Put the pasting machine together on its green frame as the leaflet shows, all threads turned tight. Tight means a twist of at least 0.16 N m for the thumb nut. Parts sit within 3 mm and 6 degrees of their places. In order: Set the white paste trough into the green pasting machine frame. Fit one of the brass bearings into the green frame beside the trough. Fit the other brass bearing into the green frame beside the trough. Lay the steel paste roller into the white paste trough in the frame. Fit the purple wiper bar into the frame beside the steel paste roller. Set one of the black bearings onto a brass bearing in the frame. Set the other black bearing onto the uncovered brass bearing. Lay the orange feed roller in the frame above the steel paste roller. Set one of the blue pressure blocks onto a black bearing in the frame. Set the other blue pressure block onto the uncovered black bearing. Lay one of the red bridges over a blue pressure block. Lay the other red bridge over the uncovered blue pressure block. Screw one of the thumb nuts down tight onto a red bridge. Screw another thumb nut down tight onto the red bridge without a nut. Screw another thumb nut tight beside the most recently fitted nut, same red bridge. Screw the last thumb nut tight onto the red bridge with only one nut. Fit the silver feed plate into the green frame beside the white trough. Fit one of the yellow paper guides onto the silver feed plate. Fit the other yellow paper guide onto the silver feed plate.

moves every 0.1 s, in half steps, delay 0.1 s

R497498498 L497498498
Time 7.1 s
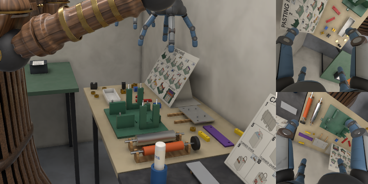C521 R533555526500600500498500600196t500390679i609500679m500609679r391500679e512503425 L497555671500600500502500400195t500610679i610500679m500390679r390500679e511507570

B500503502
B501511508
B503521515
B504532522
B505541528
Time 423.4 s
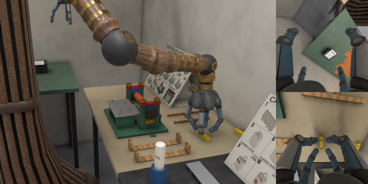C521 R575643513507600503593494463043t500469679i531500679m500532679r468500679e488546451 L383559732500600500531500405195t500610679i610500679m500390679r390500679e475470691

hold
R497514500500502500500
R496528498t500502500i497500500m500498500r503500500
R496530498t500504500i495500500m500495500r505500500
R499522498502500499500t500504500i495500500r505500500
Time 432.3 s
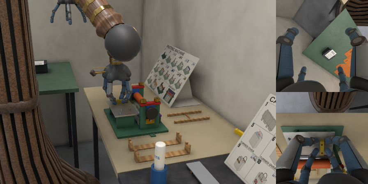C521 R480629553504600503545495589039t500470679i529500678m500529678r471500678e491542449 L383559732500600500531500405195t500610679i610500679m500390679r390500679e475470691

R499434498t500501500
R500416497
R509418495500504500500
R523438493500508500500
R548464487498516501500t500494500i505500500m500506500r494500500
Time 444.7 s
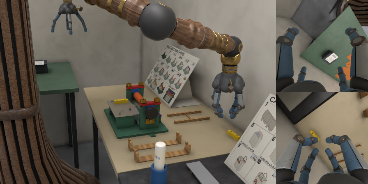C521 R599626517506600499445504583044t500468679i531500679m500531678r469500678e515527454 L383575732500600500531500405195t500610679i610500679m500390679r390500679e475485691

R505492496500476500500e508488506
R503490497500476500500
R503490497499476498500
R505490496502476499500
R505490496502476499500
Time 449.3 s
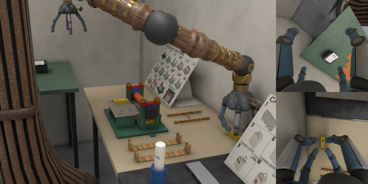C521 R611644512507600503407505537044t500468679i531500679m500531678r469500678e519533466 L383575732500600500531500405195t500610679i610500679m500390679r390500679e475485691

R498524501t500505500i495500500
R497512500t500505500i495500500m500496500r504500500
Rt500505500i495500500m500496500r504500500
Rt500505500i495500500m500496500r504500500
Rt500505500i495500500m500495500r504500500
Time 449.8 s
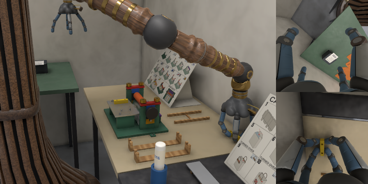C521 R611650512507600503407505537031t500476679i525500679m500526679r474500679e519537470 L383575732500600500531500405195t500610679i610500679m500390679r390500679e475485691

Rt500505500i495500500m500495500r504500500
Rt500499500i500500499m500495500r505500500
Rt500499499i501500499m500500499r505500500
Rt500505498i494499498m500496498r503501498
Rt500509497i489500496m499492496r507501496
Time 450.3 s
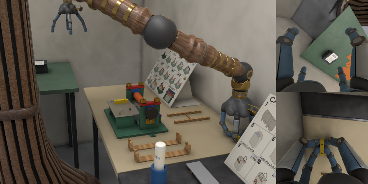C521 R611650512507600503407505537024t500478679i523500679m501521679r479499679e519537470 L383575732500600500531500405195t500610679i610500679m500390679r390500679e475485691

Rt500509496i487500494m499489494r509501494
Ri489498495
R497494500i489497495
R497478500t500506497i489496495m498491496r507502496
R499454498
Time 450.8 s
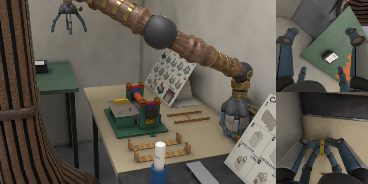C521 R611650512507600503407505537018t500482678i520502679m501519677r481498677e519536469 L383575732500600500531500405195t500610679i610500679m500390679r390500679e475485691

R499428498r507503497e506462476
R497406500e509450471
R497396500e507448472
R497396500e506450476
R490408501501504502500i489495494m497492496r507504497e504454478
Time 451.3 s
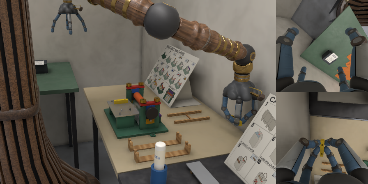C521 R610630512508600503407506537018t500482678i520502679m501519678r481498678e519525460 L383575732500600500531500405195t500610679i610500679m500390679r390500679e475485691

R479428503501510502500
R453452507500518500500
R427474511500526500500
R413486513501532502500i489494494r507505496e476498460
R407490515500536503500e475502466
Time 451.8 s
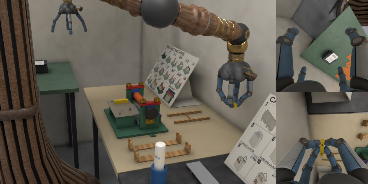C521 R601613514509600502413507550018t500482678i520502678m501519678r481498678e515517448 L383575732500600500531500405195t500610679i610500679m500390679r390500679e475485691

R407490515500536503500e475506469
R405492517501536502500e475508471
R406492514501536502500t500507497i489494494m496492496r506506497
R407492515500534503500
R407492515500534503500
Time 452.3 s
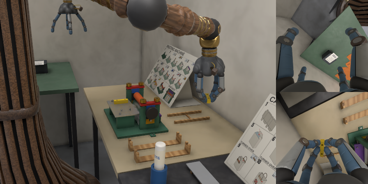C521 R575610518509600500436506576018t500482678i520502678m501519678r481499678e506518437 L383575732500600500531500405195t500610679i610500679m500390679r390500679e475485691

R405492517501536502500
R404492515501536502500e480518486
R407492515500536503500
R407492515500536503500
R407494515500536503500
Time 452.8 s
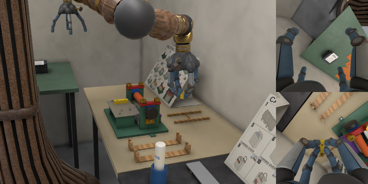C521 R550607522509600497465506593018t500482679i520502678m501519678r481499678e499523431 L383575732500600500531500405195t500610679i610500679m500390679r390500679e475485691

R407494515500536503500
R407496515500534503500
R406500514500534503500
R407500515500536503500
R408500514500536500500
